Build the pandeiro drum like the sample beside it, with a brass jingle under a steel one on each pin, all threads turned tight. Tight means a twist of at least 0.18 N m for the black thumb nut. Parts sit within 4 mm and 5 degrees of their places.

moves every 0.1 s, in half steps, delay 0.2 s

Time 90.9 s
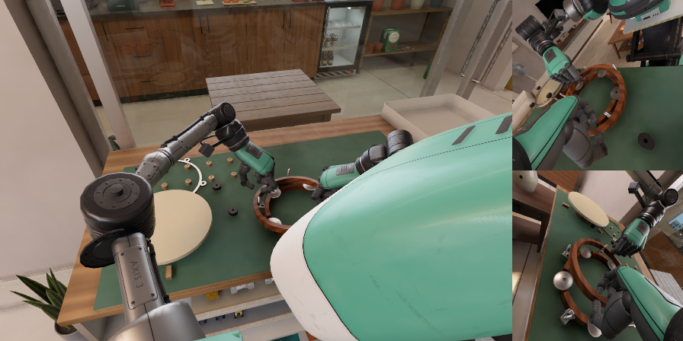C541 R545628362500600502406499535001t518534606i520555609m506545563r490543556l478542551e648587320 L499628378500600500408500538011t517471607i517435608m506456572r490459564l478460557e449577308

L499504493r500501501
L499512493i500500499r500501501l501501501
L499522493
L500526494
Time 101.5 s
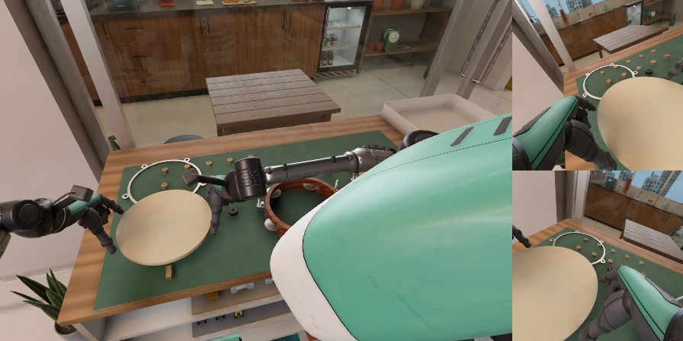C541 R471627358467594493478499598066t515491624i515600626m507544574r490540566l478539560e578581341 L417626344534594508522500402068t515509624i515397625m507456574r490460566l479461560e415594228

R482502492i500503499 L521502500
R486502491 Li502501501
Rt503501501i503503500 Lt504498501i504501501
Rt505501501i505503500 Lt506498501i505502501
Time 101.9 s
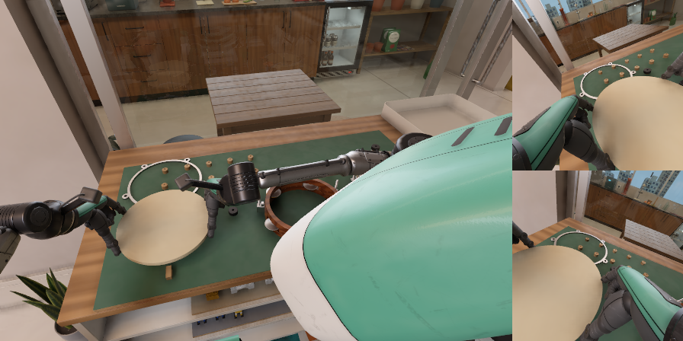C541 R468627357468595494479499598067t511490623i512601625m507544574r490540566l478539560e576581341 L419627345533594508523500403070t511511623i511396624m507456574r490460566l479461560e415594229

Rt507502501i506502500 Lt507497501i506502501
Lt508497502i507502502
R495494494t508502501i507500501 L509492498t508497502i507503502
R498478494500498503500t509502501i507499501e496498498 L509478498501504499500t508497501i507504502
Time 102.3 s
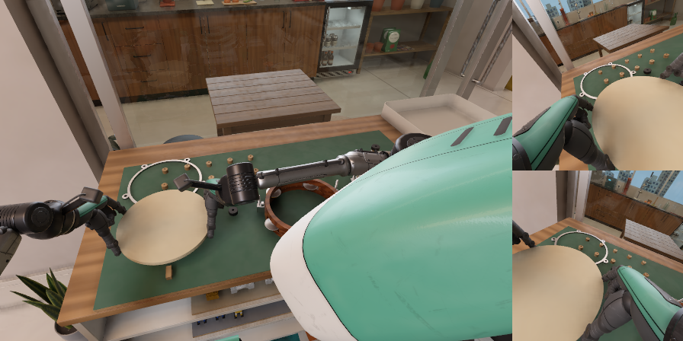C541 R468627357468595494479499598068t511490623i512604624m507544574r490540566l478539560e576581341 L419627345533594508523500403070t511510623i512395623m507456574r490460566l479461560e415594228

R514464498t510501501i508498501 L524464500t508497501i507505502
R540456502500496503500t510501501i507498502 L553456506t508497501i507505502
R572466508 L587464511t508496502i507506503
R596480514t509502501i506498502e593510511 L614482517
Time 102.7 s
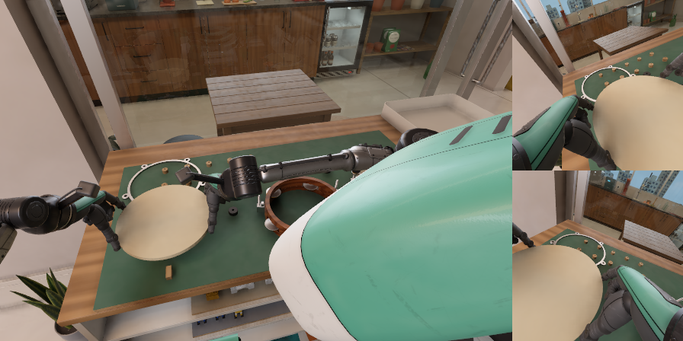C541 R472622358467594494479499598069t514490624i515604624m507544574r490540566l478539560e580578341 L422622345533594508523501403069t514510623i514395624m507456574r490460566l479461560e414593229

R609496518i506497502e607516506 L629496519i507508503
R612500518499496501500t509503501e611518498 L635502519500502497500t504496502i504504502
R611502516t504506502i502496502l501500499e610524491 L635502519t501492502i502506502m500500499r500500499l500500499e493456589
R611500516t501511503i500491503m500500498r500500498l501500498e609526481 L634502518t500487503i501510503m500500497r500500497l501500497
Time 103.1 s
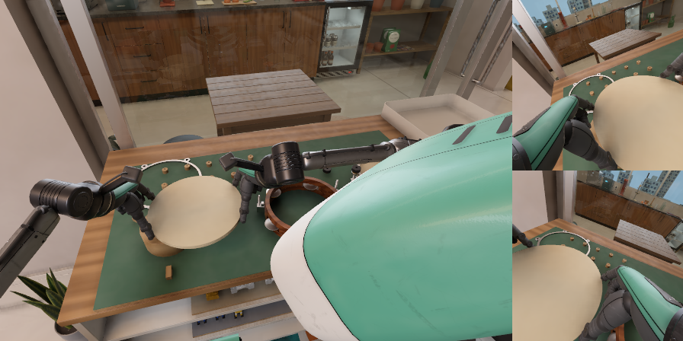C541 R494620363467594494478499598069t514489623i515604624m507544574r490540566l478539560e602579342 L443619350533594509523501403070t515510624i515396624m507456574r490460566l479461560e413590235

R611502516500496500500t502515503i501487503m500500497r500500497l501500497e604524472 L632500516500502500500
R615502518500496500500t503515503i502486503m500500497e603522462 L632502516t503488503i503512504m500500497r500500497l501499497
R615502518t505510503i503490503m500500497r500500497l501500497e595524456 L632502516t504493502i503509503m500500497r500500497l501499497
R614502519499496501500t505505502i503494502m500500497r500500497e591524449 L631502518500502497500t505496501i504507502m500500497
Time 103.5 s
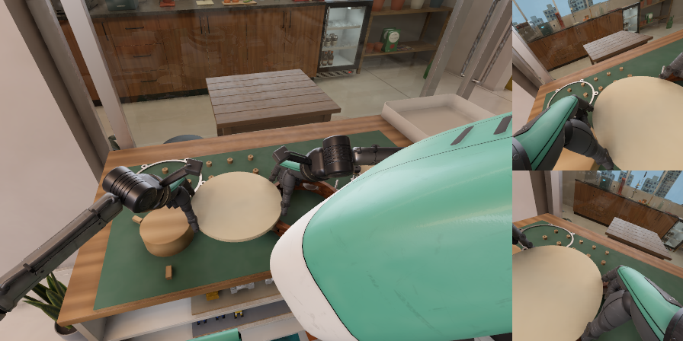C541 R514620367467594493478499597064t510493624i512601625m507544571r490540564l479539558e620581338 L465619354533594508524500403064t510505624i511397624m507456572r490460563l479461557e413584245

R612502518t506503501i503496501m500500497l500500498e580522445 L631502518t505498501i504504502m500500497r500500497l500500498
R612502518500496500500t506502501i503498501m500500497r500501498l500501498e571520442 L631502518t505499501m500500497r500499498l500499499
R601502517t506502502i503499501m500500499l500501499e554516449 L620502514t505499501i504501501m500500499
R581500513t506502502i503500501m500500501r500501500l500501500 L598500511501502499500t505499501i504501501m500500501r500499501l500500501
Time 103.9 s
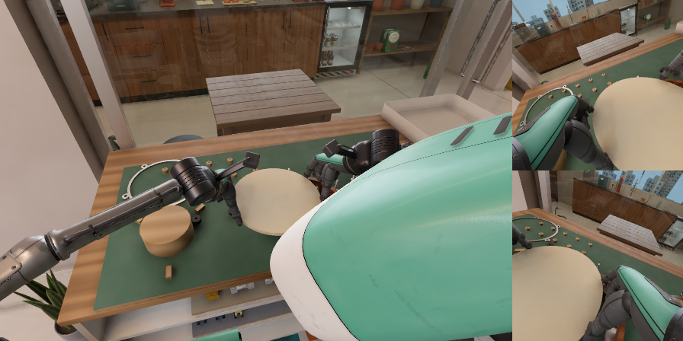C541 R541621373467594493476499597064t508492623i512600625m507544567r490540561l479539555e646585322 L492620359533594508524500403065t510507624i511399625m507456567r490460560l479460554e419571268

R551500506t507501501m500500503r500501502l500500502 L569502505t505500501i504501501m500500502r500500502l500501502
R521500500 Lm500500503r500500503l500501503
Ri504501500m500500503r500500502l500499502 L514500498500502497500
R493498493t508501501r499500502l500499502 Lt505500500i505501501m500500502r500500502
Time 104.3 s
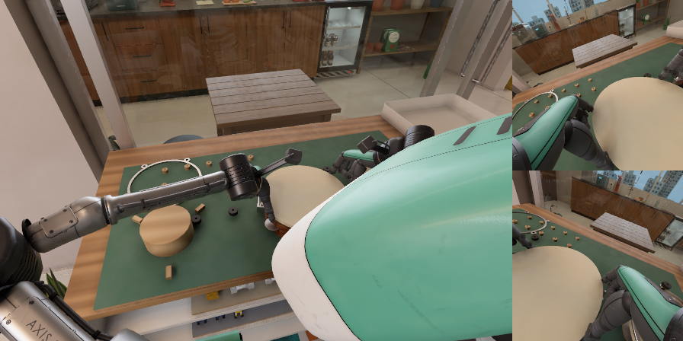C541 R554621376468594493476499597065t508491623i511600625m507544569r491541562l479540556e653586313 L505620361533594509525501403066t510507624i510397624m507456569r490459561l479460556e425566279

R493498493500498503500t507501501 Lm500500502l500500501
Rm500500501 Lr500500501
Rr500500501 Lt505500501r500500501
R495500494m500500501 L510502496l501500501
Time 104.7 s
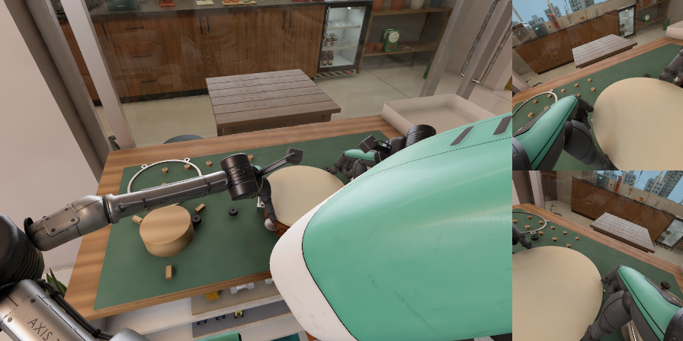C541 R554621376467594492476499597066t508490623i512599625m507544571r490541563l478539558e653586313 L505620361534594509525500403066t510508623i511398624m507456571r490459563l478461557e425566279

R495506494500498500500l501500501 L509510498500502497500m500500501
R495514497500498497500 L510520499499502496500
R495518497 L510524499
R493518495 L509520498r500500501
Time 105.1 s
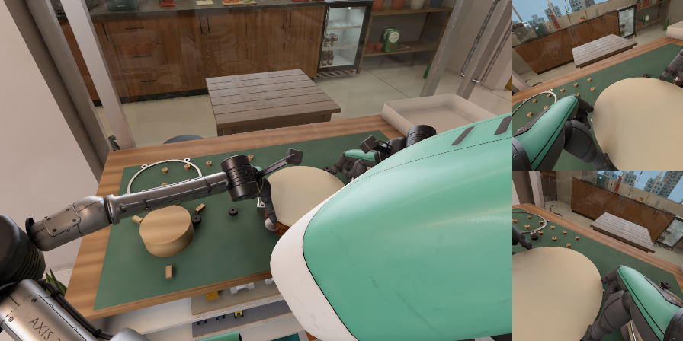C541 R554622376468595492476500597066t508490623i512599625m507544572r490541564l479539558e653587313 L505622362535593509525500403067t510509624i511398624m507456572r490459564l479461558e425567280

R493518493 L509520495
R493518493m500500501 L509518495
R493520493 L510520496
R493518493 L509518498
